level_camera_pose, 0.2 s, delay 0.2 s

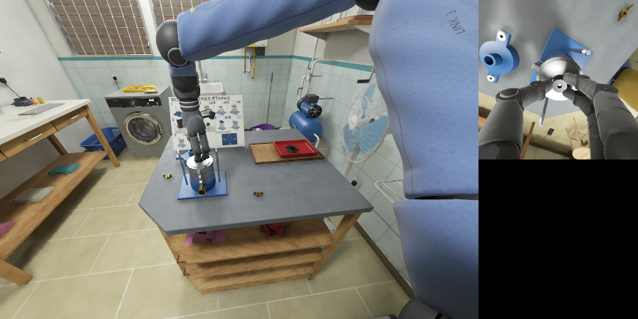R -158 343 510, -1 100 0, 53 0 -85, 17, tips 0 -21 176, 15 18 178, -15 19 178. Base. Head -12 36. Camera 507, 0 58 81, 100 0 0
R461586377499600500553500415017t500500500i500500500m500500500 B500500500 E500500

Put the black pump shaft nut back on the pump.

R461586378499600500478500402002t500511496i500492497m500489496
